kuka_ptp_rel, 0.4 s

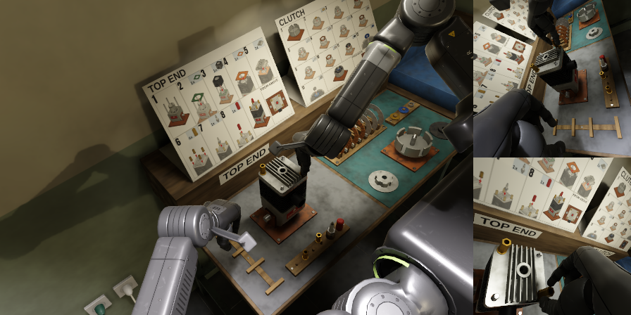R joints 119 10 -117 118 79 -84 135, 388 -33 1082, 0 0 -100, 87 -49 0, 8, tips 16 31 125, 15 63 126, 7 45 64, -10 42 56, -22 42 51. L joints 104 81 -102 129 102 -54 -16, 338 238 1091, 0 0 -100, -50 87 0, 13, tips 15 -27 124, 15 -67 126, 7 -43 74, -10 -40 66, -21 -39 60. Torso joints 393. Base. Camera -42 435 1787, 58 -37 -72, -62 -78 -10

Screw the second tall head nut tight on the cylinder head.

R: PTP_REL {A1 -1.23, A2 16.72, A3 -2.24, A4 6.33, A5 -14.16, A6 27.23, A7 -44.66}
R: GRIP(9.4)
R: SET_index({index_x 0.4, index_y -0.9, index_z 0.0})
R: SET_middle({middle_x 0.1, middle_y 0.5, middle_z 4.8})
R: SET_ring({ring_x 0.1, ring_y -1.0, ring_z 2.0})
R: SET_little({little_x 0.2, little_y -1.7, little_z 3.7})
L: PTP_REL {A1 -0.01, A2 0.19, A3 0.00, A4 -0.05, A5 0.16, A6 -0.02, A7 -0.29}
